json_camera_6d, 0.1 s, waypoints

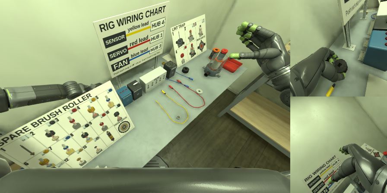R 298 -176 349, -89 -37 27, 42 -89 16, 96, tips 15 -12 123, 21 106 124, 4 106 125, -13 107 122, -28 104 102. L -261 -8 735, 36 56 75, -6 81 -58, 31, tips 15 -13 124, 15 -75 125, 6 -43 71, -10 -40 63, -20 -39 57. Base. Head 0 54. Camera 620, 0 -58 -81
{"right": {"position": [0.298, -0.176, 0.349], "rotation": [-0.181, -0.252, -0.951, 0.422, -0.893, 0.157], "gripper": 0.096, "thumb": [0.015, -0.012, 0.123], "index": [0.021, 0.106, 0.124], "middle": [0.004, 0.106, 0.125], "ring": [-0.013, 0.107, 0.122], "little": [-0.028, 0.104, 0.102]}, "left": {"position": [-0.261, -0.008, 0.735], "rotation": [0.931, -0.161, -0.327, -0.063, 0.813, -0.579], "gripper": 0.031, "thumb": [0.015, -0.013, 0.124], "index": [0.015, -0.075, 0.125], "middle": [0.006, -0.043, 0.071], "ring": [-0.010, -0.040, 0.063], "little": [-0.020, -0.039, 0.057]}, "base": [0.000, 0.000, 0.000], "head": [0.001, 0.949]}

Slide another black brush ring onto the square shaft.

{"right": {"position": [0.299, -0.176, 0.349], "rotation": [-0.181, -0.250, -0.951, 0.422, -0.893, 0.154], "gripper": 0.096, "thumb": [0.015, -0.012, 0.123], "index": [0.021, 0.106, 0.124], "middle": [0.004, 0.106, 0.125], "ring": [-0.013, 0.107, 0.122], "little": [-0.028, 0.104, 0.102]}, "left": {"position": [-0.261, -0.024, 0.713], "rotation": [0.931, -0.162, -0.327, -0.062, 0.813, -0.579], "gripper": 0.017, "thumb": [0.015, -0.026, 0.123], "index": [0.016, -0.062, 0.123], "middle": [0.006, -0.043, 0.067], "ring": [-0.010, -0.040, 0.059], "little": [-0.020, -0.039, 0.054]}, "base": [0.000, 0.000, -0.001], "head": [-0.002, 0.947]}
